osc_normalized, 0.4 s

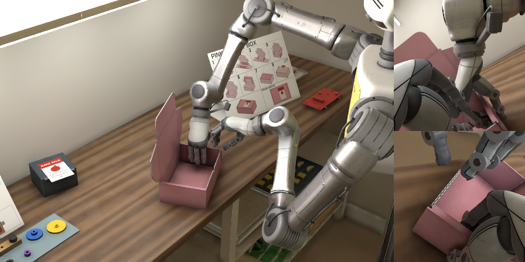R 590 -72 31, 0 -13 -99, -5 99 -13, 5, tips 17 40 134, 25 62 135, 7 61 133, -11 61 130. L 515 -41 126, 45 -3 -89, -89 6 -45, 17, tips 16 -34 134, 25 -67 135, 6 -67 135, -11 -68 131. Base. Camera 223 1409 1063, 22 -83 -52, -96 -26 2

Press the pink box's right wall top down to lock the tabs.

[-0.004, -0.002, 0.006, 0.000, 0.000, 0.000, 0.84, 0.018, -0.060, 0.017, 0.004, 0.034, 0.009, 0.001, 0.027, 0.009, 0.000, 0.007, -0.004, 0.010, 0.237, 0.095, -0.116, 0.158, -0.168, 0.10, -0.015, 0.085, 0.000, 0.000, -0.086, 0.000, 0.000, -0.088, 0.000, 0.000, -0.088, 0.000, 0.000, 0.000, 0.000]
